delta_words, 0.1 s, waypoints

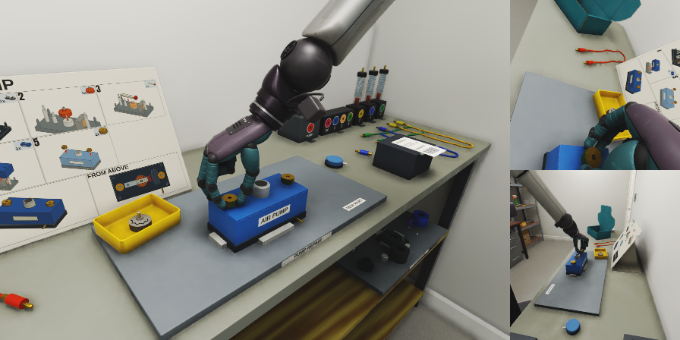R -27 272 441, 0 100 -1, -97 0 -24, 18, tips 16 30 125, 23 62 125, 6 64 126, -10 41 61, -21 40 56. Camera 369, 2 45 90, 100 -5 0

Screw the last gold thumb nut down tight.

R right 1 down 1 away 2 cw 61 close 15t499505499i500499500m500497499r500500500l500500500
